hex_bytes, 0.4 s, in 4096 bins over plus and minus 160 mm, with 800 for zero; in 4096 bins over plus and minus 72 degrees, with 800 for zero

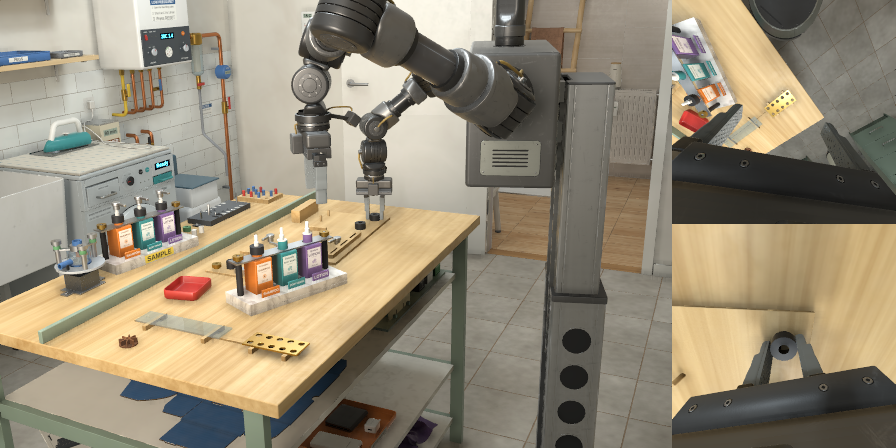R 101 686 2238, 0 100 0, 99 0 -14, 33. L -52 373 1404, 0 100 0, 20 0 -98, 110. Base. Camera 709, -1 30 95, 100 3 0

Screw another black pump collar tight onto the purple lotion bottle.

7F97FD7177FF8007F8FFF800800800800800800000800800800
